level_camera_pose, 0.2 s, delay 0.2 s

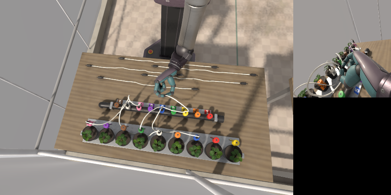R 33 731 239, 8 44 -90, -98 -13 -14, 0, tips 18 36 106, 18 58 108, 6 46 62, -10 44 55, -22 42 50. Base. Camera 909, -7 95 32, 100 7 0
R508683310508544410402487486000t500500500i500500500m500500500r500500500l500500500 B500500500

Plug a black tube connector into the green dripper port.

R520701300502525403400499498000t502512494i503486491
